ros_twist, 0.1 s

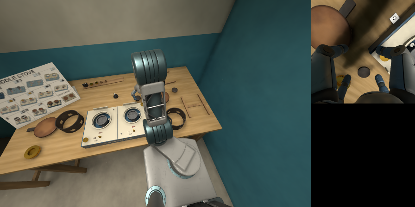R 521 143 72, 0 0 -100, 0 100 0, 110, tips 0 -65 157, 58 0 157, 0 64 158, -65 0 158. Base. Head -11 55. Camera 10 151 707, 56 -11 -82, -18 -98 0

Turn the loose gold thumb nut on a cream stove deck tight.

twist: {linear: {x: -0.007, y: 0.089, z: -0.003}, angular: {x: 0.00, y: 0.00, z: 0.00}}
gripper: {position: 0.110}
thumb: {thumb_x: 0.000, thumb_y: 0.000, thumb_z: 0.000}
index: {index_x: 0.009, index_y: 0.000, index_z: 0.000}
middle: {middle_x: 0.000, middle_y: 0.000, middle_z: 0.000}
ring: {ring_x: 0.000, ring_y: 0.000, ring_z: 0.000}
cmd_vel: {linear: {x: 0.000, y: 0.000}, angular: {z: 0.00}}
head: {pan: 0.00, tilt: 0.00}
